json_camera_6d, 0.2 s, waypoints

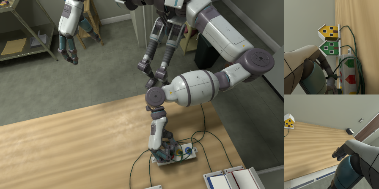R -234 -189 558, 9 49 87, -55 75 -37, 119, tips 21 -14 152, 30 130 154, 6 130 155. L 127 253 554, 67 72 18, 56 -65 51, 1, tips 25 -41 133, 27 -69 137, 9 -56 77. Base. Camera 1540, -9 -49 -87
{"right": {"position": [-0.234, -0.189, 0.558], "rotation": [0.827, 0.446, -0.341, -0.554, 0.747, -0.367], "gripper": 0.119, "thumb": [0.021, -0.014, 0.152], "index": [0.030, 0.130, 0.154], "middle": [0.006, 0.130, 0.155]}, "left": {"position": [0.127, 0.253, 0.554], "rotation": [-0.484, 0.248, 0.839, 0.558, -0.651, 0.514], "gripper": 0.001, "thumb": [0.025, -0.041, 0.133], "index": [0.027, -0.069, 0.137], "middle": [0.009, -0.056, 0.077]}, "base": [0.000, 0.000, 0.000]}

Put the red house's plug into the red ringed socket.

{"right": {"position": [-0.234, -0.189, 0.558], "rotation": [0.827, 0.446, -0.341, -0.554, 0.747, -0.367], "gripper": 0.119, "thumb": [0.021, -0.014, 0.152], "index": [0.030, 0.130, 0.154], "middle": [0.006, 0.130, 0.155]}, "left": {"position": [0.127, 0.256, 0.559], "rotation": [-0.484, 0.248, 0.839, 0.558, -0.651, 0.514], "gripper": 0.001, "thumb": [0.028, -0.055, 0.127], "index": [0.031, -0.054, 0.128], "middle": [0.009, -0.056, 0.078]}, "base": [0.000, 0.000, 0.000]}
